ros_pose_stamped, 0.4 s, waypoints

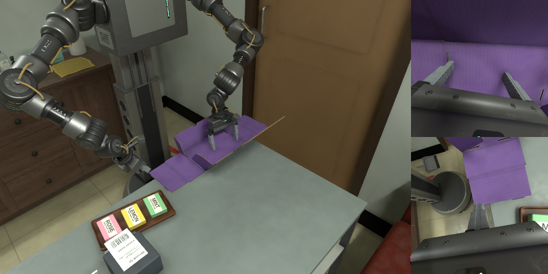R 401 -301 823, 0 54 -84, 100 0 1, 0. L 477 47 797, 21 -4 -98, -18 -98 0, 110. Base. Camera 1193 -676 1609, -60 52 -61, 68 73 -5
right_pose: {position: {x: 0.4007, y: -0.3008, z: 0.8235}, orientation: {x: -0.677, y: -0.681, z: -0.200, w: 0.195}}
right_gripper: {position: 0.0000}
left_pose: {position: {x: 0.4770, y: 0.0474, z: 0.7966}, orientation: {x: 0.990, y: -0.090, z: 0.109, w: 0.010}}
left_gripper: {position: 0.1096}
base: {forward: 0.0000, left: 0.0000, turn_left: 0.000}

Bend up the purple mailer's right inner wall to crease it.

right_pose: {position: {x: 0.4029, y: -0.3060, z: 0.7671}, orientation: {x: -0.674, y: -0.676, z: -0.211, w: 0.211}}
right_gripper: {position: 0.0005}
left_pose: {position: {x: 0.4762, y: 0.0487, z: 0.7877}, orientation: {x: 0.990, y: -0.095, z: 0.107, w: 0.010}}
left_gripper: {position: 0.1099}
base: {forward: 0.0001, left: 0.0000, turn_left: 0.000}
